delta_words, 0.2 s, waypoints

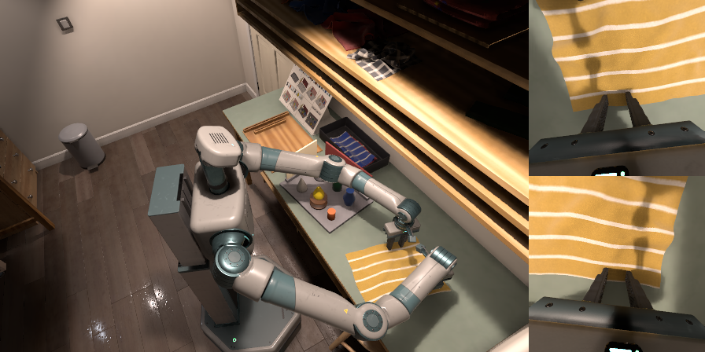R 466 1305 496, 0 100 0, 98 0 20, 41. L 415 1305 695, 0 100 0, -98 0 -20, 41. Base. Camera 1318, -8 75 66, 99 11 0

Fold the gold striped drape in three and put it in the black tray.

R down 7 open 1 L down 8 tipaway 0 close 1 B500500500
